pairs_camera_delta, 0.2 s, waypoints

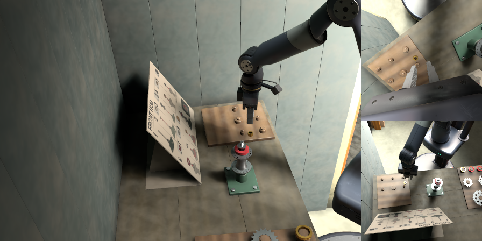R 240 -11 1297, 9 78 62, -22 62 -75, 27. Camera 1727, -9 -78 -62

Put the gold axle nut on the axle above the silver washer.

position x=+3 y=-1 z=+11 rotation rx=+1.3 ry=+6.9 rz=+5.6
